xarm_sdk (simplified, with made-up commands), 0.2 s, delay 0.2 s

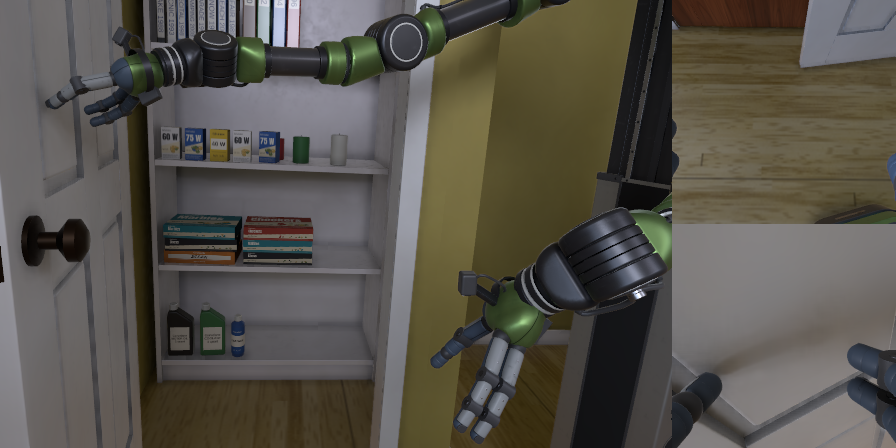R 979 -214 1246, 82 -31 -48, -44 -88 -20, 79, tips 0 -48 146, 12 47 147, -12 47 147. L 534 239 945, 52 -14 -84, -33 -94 -4, 126, tips 0 75 145, 12 -74 147, -12 -74 147. Camera 864 668 1262, -35 -91 -23, -94 35 5
right.set_servo_cartesian([978.5, -214.2, 1246.0, -157.7, -58.9, -46.0])
right.set_gripper_position(530)
right.move_thumb(0.0, -48.3, 145.8)
right.move_index(11.5, 47.5, 146.9)
right.move_middle(-11.5, 47.4, 146.6)
left.set_servo_cartesian([533.6, 238.9, 945.2, -177.1, -32.2, -20.5])
left.set_gripper_position(850)
left.move_thumb(0.0, 75.2, 145.4)
left.move_index(11.5, -74.1, 146.5)
left.move_middle(-11.5, -74.1, 146.5)

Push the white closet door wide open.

right.set_servo_cartesian([985.5, -214.2, 1255.4, -157.6, -58.9, -46.1])
right.set_gripper_position(538)
right.move_thumb(0.0, -48.8, 145.6)
right.move_index(11.5, 47.8, 146.9)
right.move_middle(-11.5, 47.7, 146.6)
left.set_servo_cartesian([533.8, 238.7, 945.2, -177.1, -32.3, -20.6])
